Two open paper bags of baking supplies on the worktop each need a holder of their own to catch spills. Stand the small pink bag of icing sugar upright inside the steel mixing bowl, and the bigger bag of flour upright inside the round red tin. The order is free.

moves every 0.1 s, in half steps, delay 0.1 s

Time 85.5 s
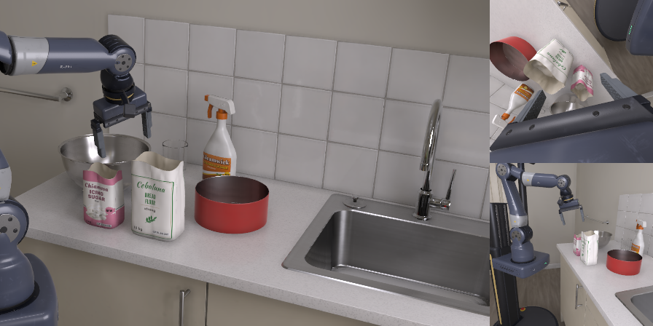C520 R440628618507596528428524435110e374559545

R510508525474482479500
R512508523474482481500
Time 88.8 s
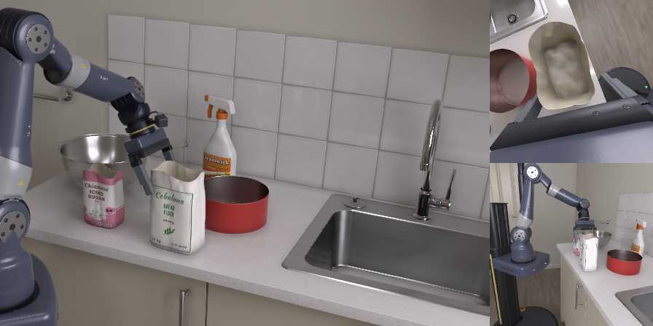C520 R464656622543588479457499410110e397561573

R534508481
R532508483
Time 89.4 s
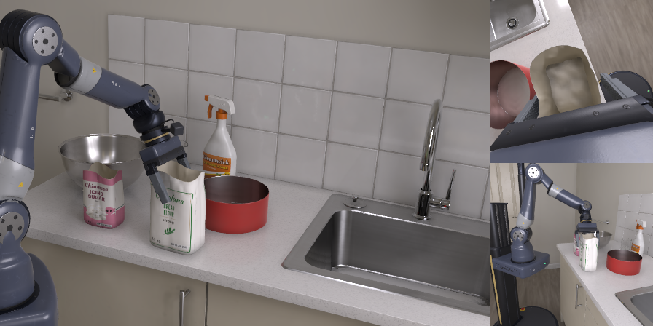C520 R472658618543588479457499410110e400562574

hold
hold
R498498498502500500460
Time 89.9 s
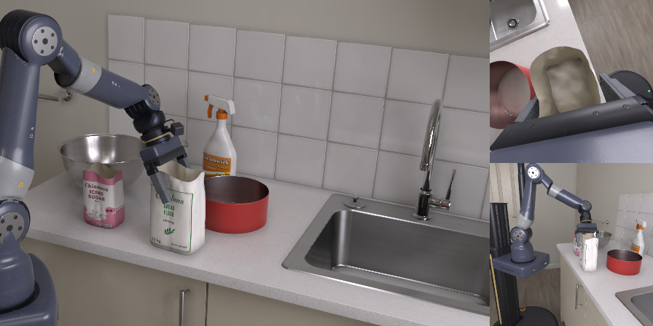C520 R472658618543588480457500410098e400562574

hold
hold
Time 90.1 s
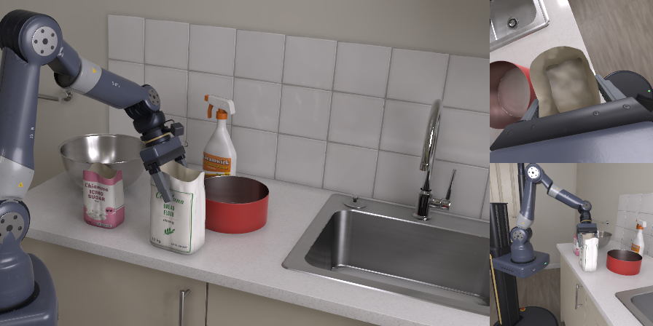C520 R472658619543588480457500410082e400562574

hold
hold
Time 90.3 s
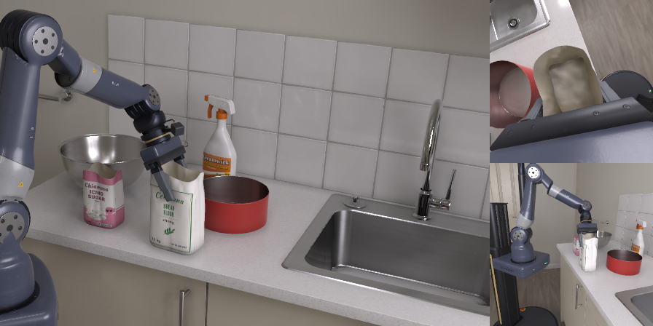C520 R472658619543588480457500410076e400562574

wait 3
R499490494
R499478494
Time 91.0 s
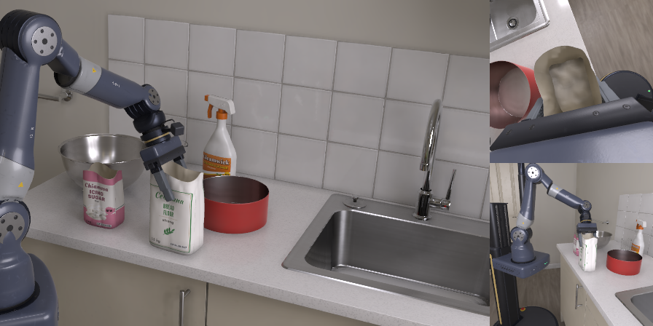C520 R472656618542588479457499410076e399561572

R500404504502490498500
R503394508502482498500
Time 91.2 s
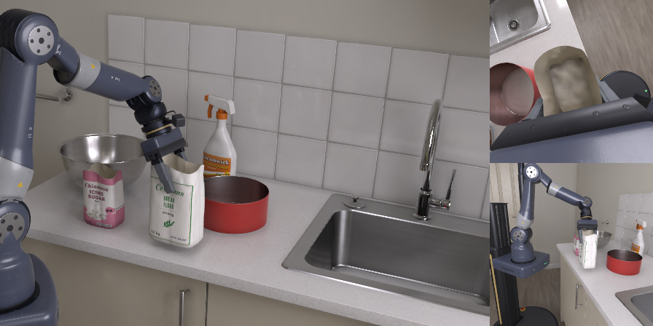C520 R472649618542588480459499409076e397560569

R511404515502472496500
R520424526500464496500
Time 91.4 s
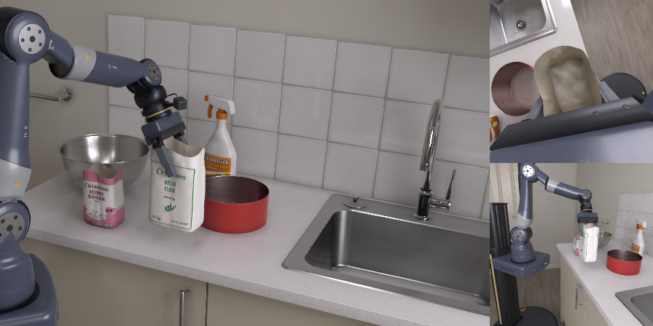C520 R472638620543589484467499406076e394559566

R527440535500462498500
R530452541500464498500
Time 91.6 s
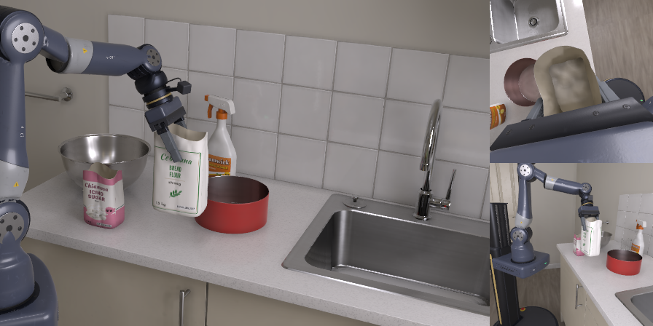C520 R475631623546588490481499402076e394559566

R532462543502462498500
R532470545502462498500
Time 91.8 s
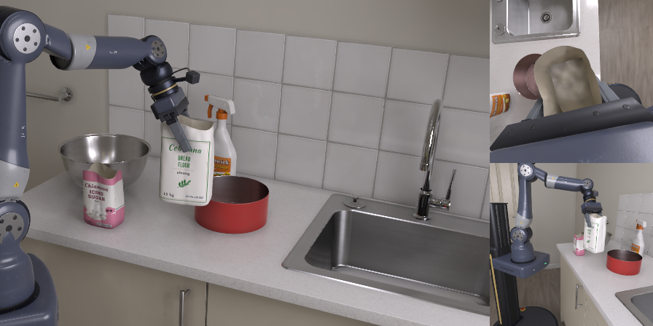C520 R479627628547588497495499400076e396560567

R532476545500464498500
R534480547500462498500
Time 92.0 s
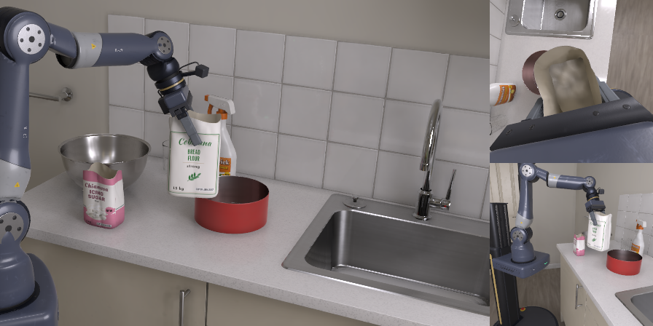C520 R483625633547588504510500400076e398560569

R534484547502462500500
R534488547502462498500
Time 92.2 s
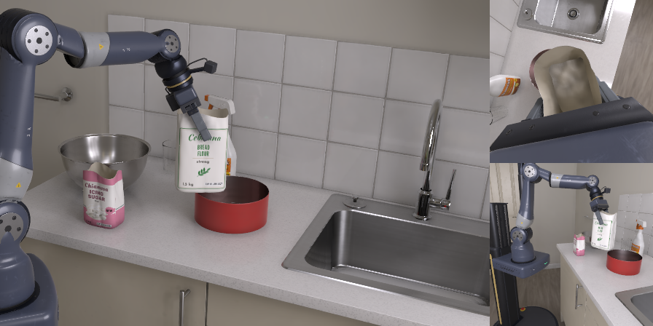C520 R487625639545588511524500403076e402561572

R533490549500462498500
R533492551500462498500
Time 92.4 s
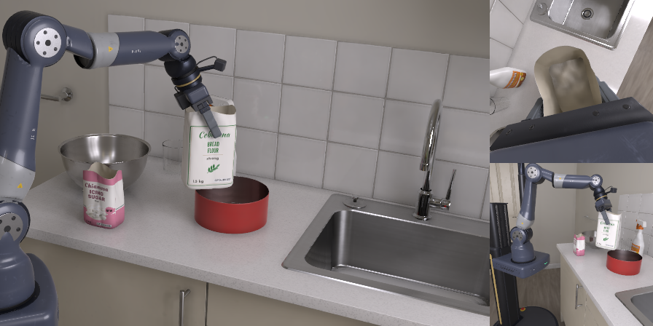C520 R491625644543588518538500408076e406563575

R535494552500462498500
R537496554502464498500
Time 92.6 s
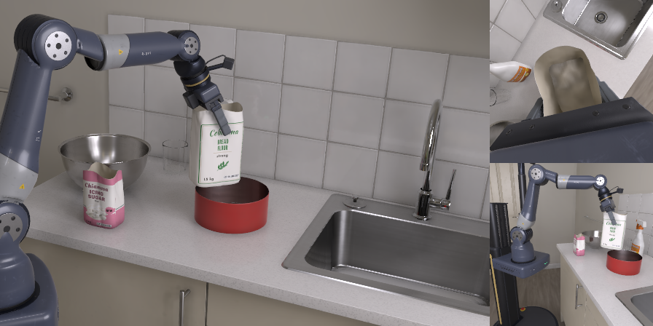C520 R495625650540588524552500414076e410566578

R535500550502472500500
R532502539500482500500
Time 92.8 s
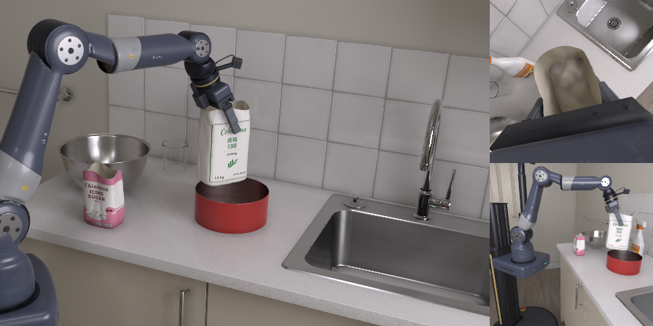C520 R499626657537588530562500422076e416569582

R522500526500490498500
R511494515
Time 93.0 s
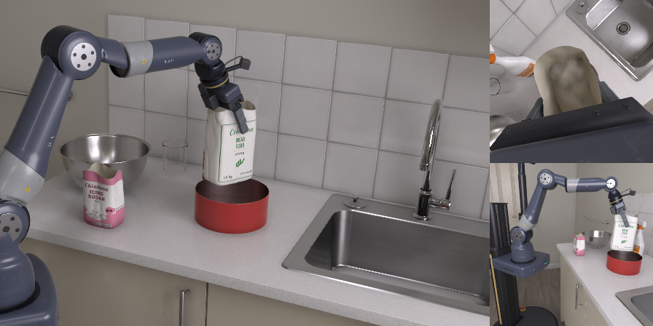C520 R503628661534589531567500426076e419572585

R502490504
hold
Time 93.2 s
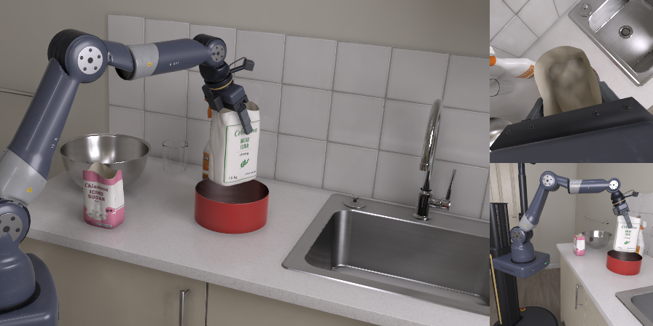C520 R504628663535588532568500426076e420572586

hold
hold
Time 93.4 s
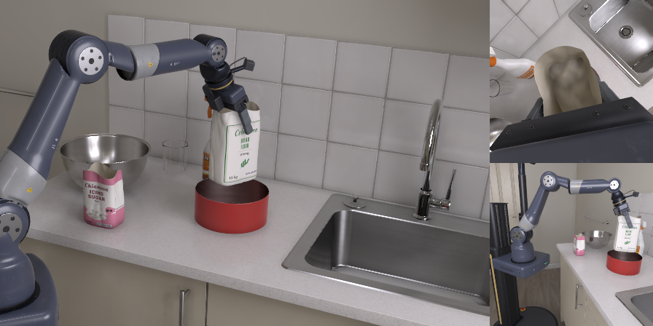C520 R504628663535588531567500426076e420572586

hold
hold
R496488496
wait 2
R497488494
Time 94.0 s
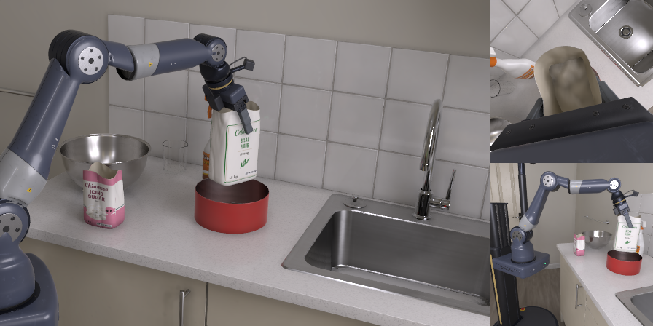C520 R504628663535588531567500426076e420572586

hold
hold
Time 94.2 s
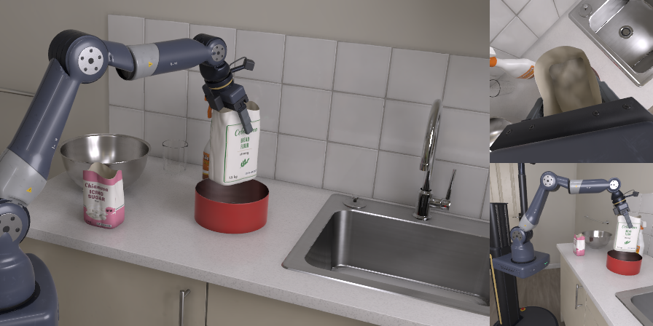C520 R504628662535588531567500426076e420572586

R498500504
R499514512
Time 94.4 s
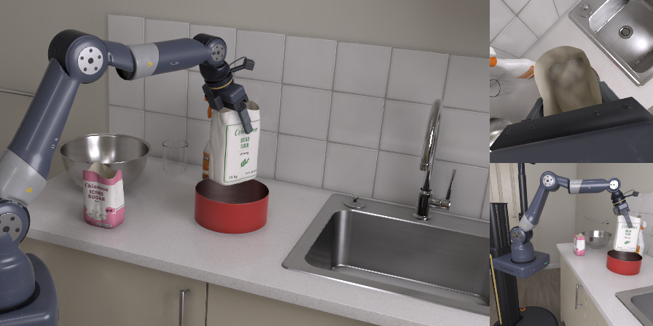C520 R504629663535588531567500426076e420572586

R499540510
R498560500
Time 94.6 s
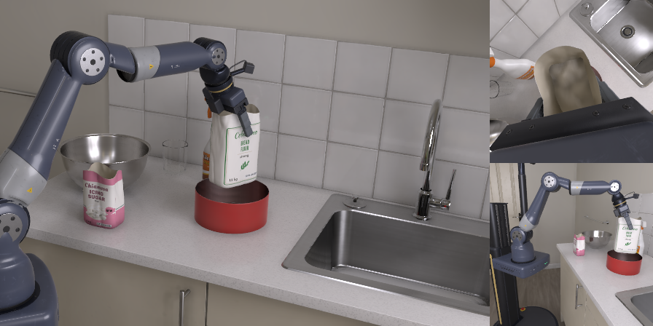C520 R504634665535588532567500426076e421573588

R497572494
R497570494
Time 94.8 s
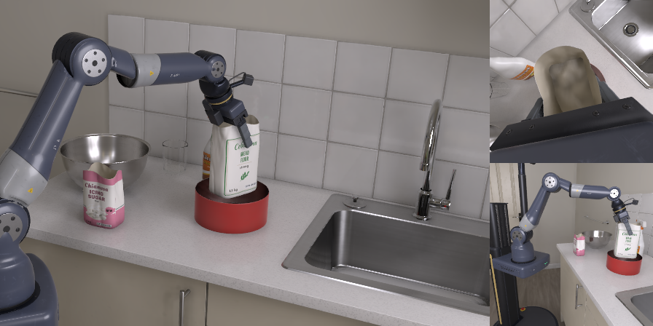C520 R504643665535588532567500426076e422574589

R497558494
R497542494
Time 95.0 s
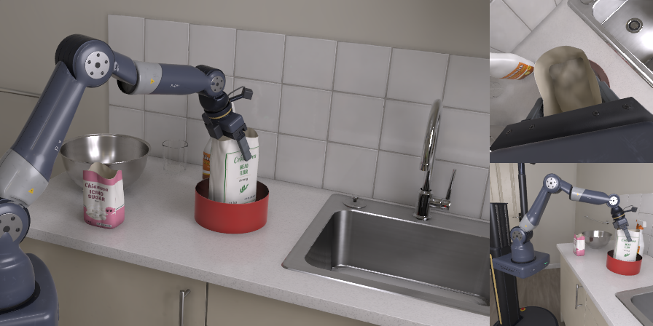C520 R504651665535588532567500426076e423575590

R496524496
R496512496
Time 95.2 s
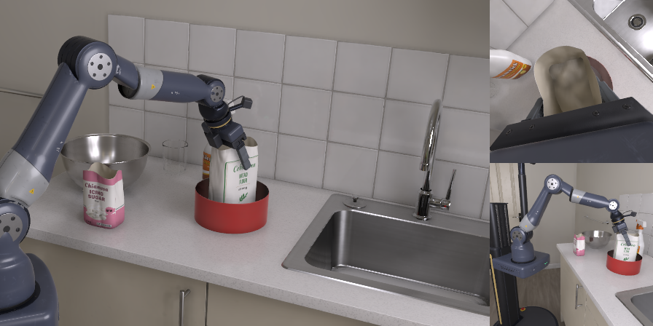C520 R504655665535588532567500426076e424576590

R496504496
R497502494
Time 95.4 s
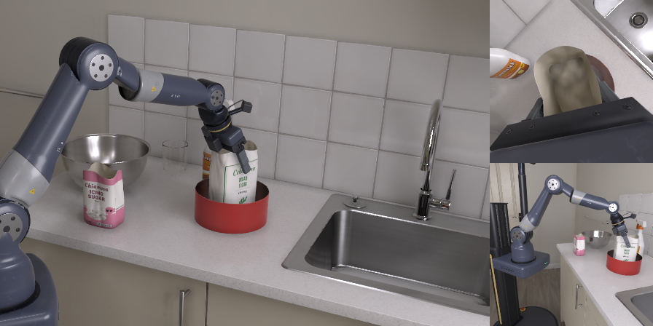C520 R504657665535588532567500426076e424576591

hold
R498496496
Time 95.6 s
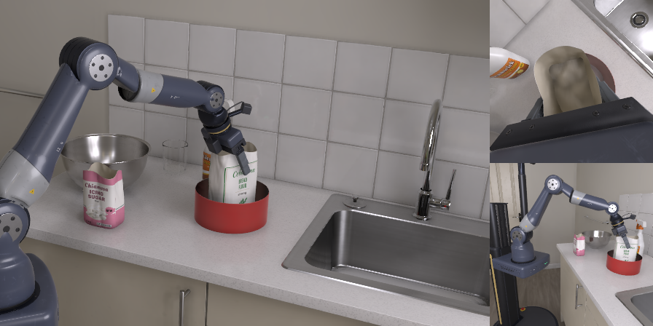C520 R504657665535588532567500426076e424576591

hold
hold
R498490496500500500500
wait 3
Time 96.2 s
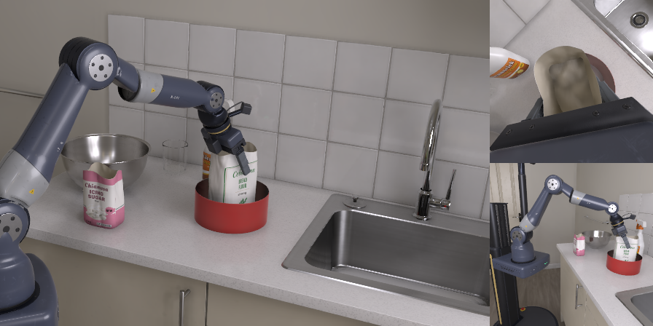C520 R504657665535588532567500426076e424576591

R496490496
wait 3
R498498498500500500534
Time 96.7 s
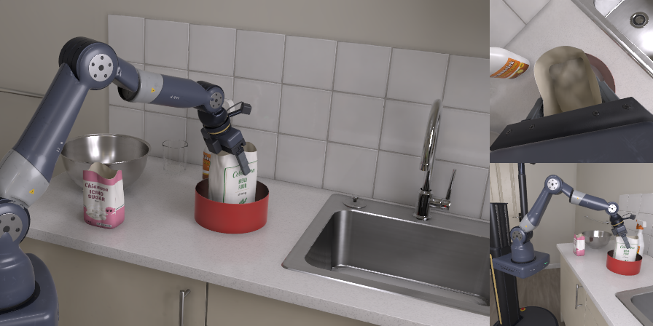C520 R504657665535588532567500426076e424576591

hold
hold
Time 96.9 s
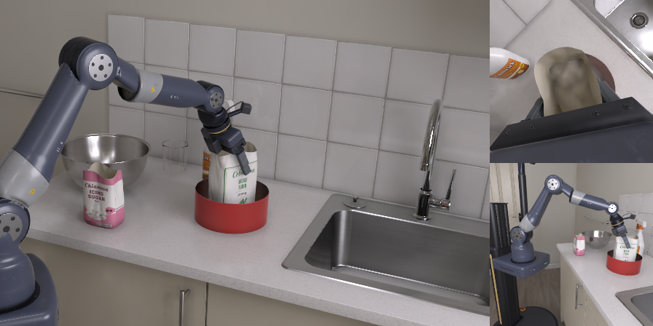C520 R504656665536587533567500426087e424576591

R498502496
hold
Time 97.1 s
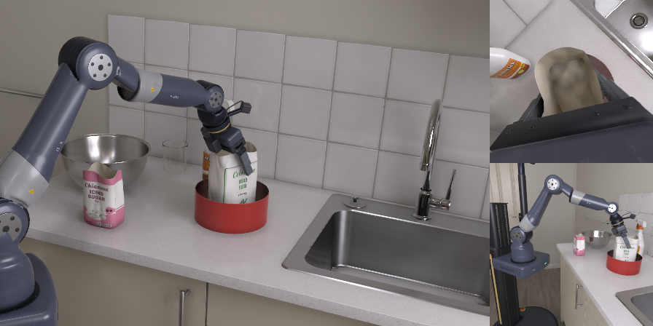C520 R504656665536588532567500426105e424576591

hold
hold
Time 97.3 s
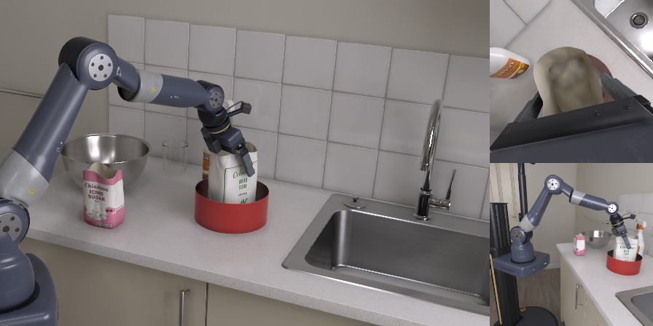C520 R504657665535588532567500426110e424576591

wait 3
R500500498
hold
hold
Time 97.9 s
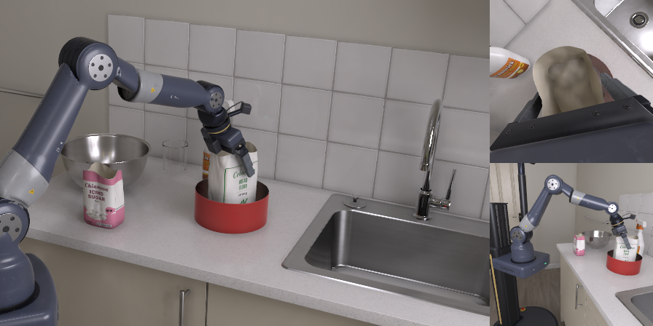C520 R504657665535588532567500426110e424576591

R498496496
R493486491
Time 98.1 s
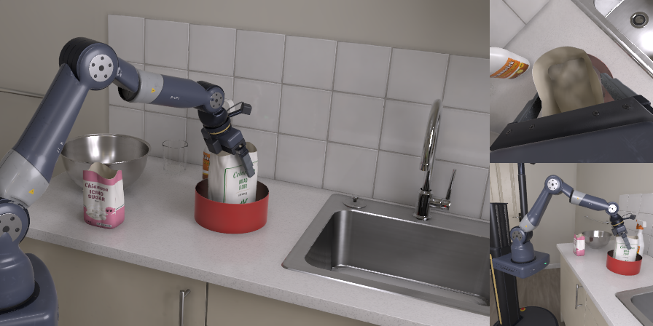C520 R504657665535588532567500426110e424576591

R485470487
R476444478
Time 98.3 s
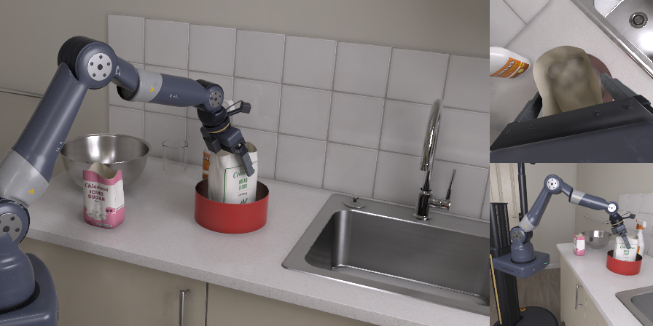C520 R503654664535588532567500426110e422575589

R465426468
R445426463500496500500
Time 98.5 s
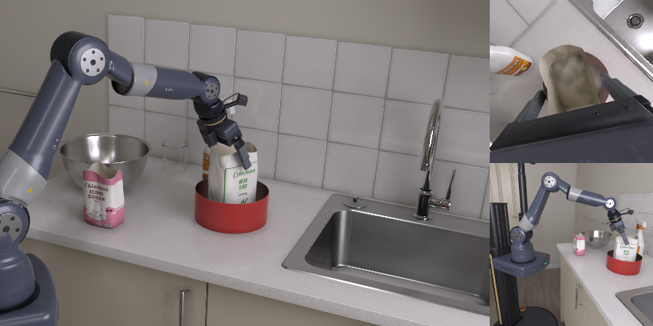C520 R499646661536588532567500426110e418571585

R425440461500490502500
R413460461498486502500
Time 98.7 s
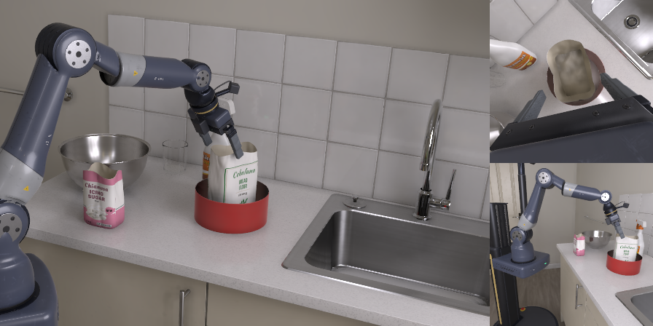C520 R491639657534588534570500429110e411566580

R405476463498484500500
R399488464500484500500
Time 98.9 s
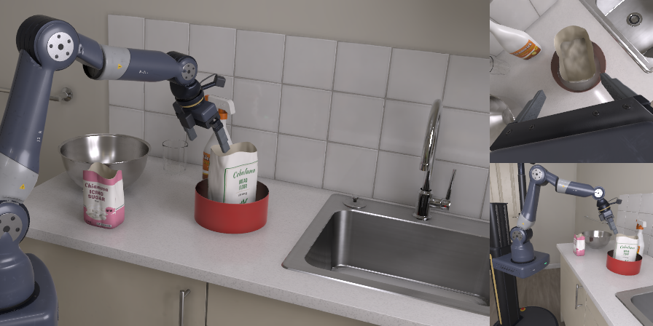C520 R481637653532588535574499433110e404562574

R399496466500482502500
R397504468500480502500
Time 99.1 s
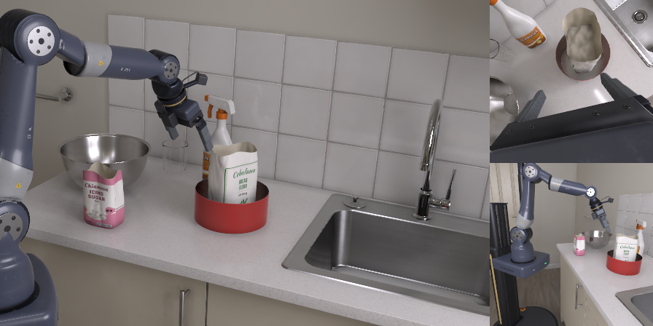C520 R470636649530588537578500438110e397560567

R399508468500482502500
R399510468500482502500
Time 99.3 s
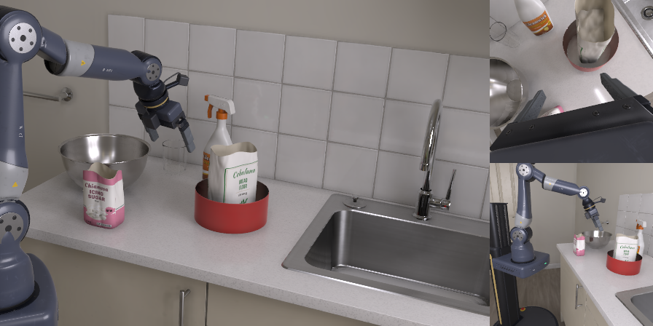C520 R459637646527588539582500443110e390558561

R396514470500480502500
R396520470498482502500
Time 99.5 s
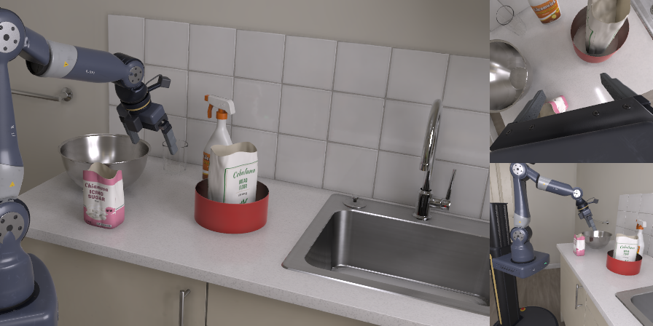C520 R447638643524588541586500450110e385558555

R400524474498484502500
R402530476500484500500
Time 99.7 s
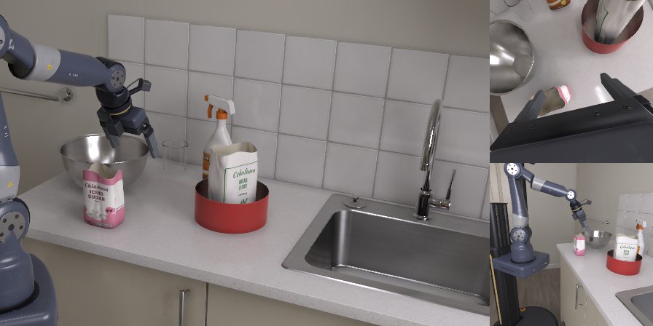C520 R436641640521588542589500455110e380558549

R409536481500484500500
R425536487500488502500
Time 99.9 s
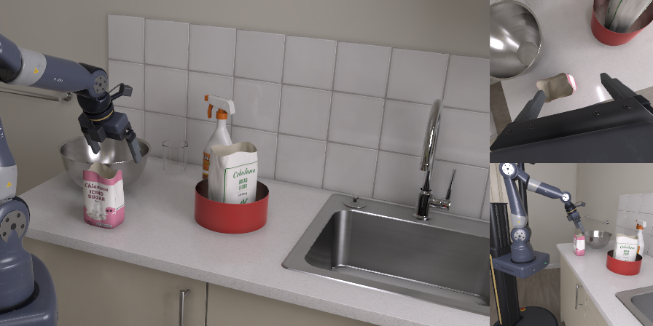C520 R426645638519588543592499460110e378558544

R444534495500492502500
R466524499
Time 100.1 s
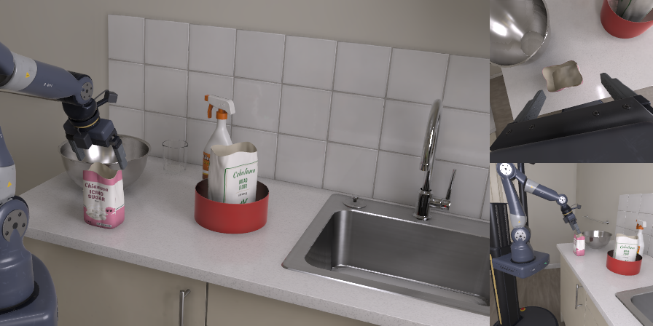C520 R419649638518588544593500463110e378559542

R484514498
R494506497
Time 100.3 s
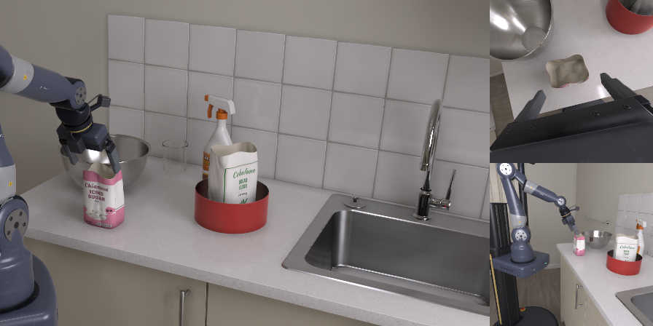C520 R417650638517588544593500463110e379559542

hold
hold
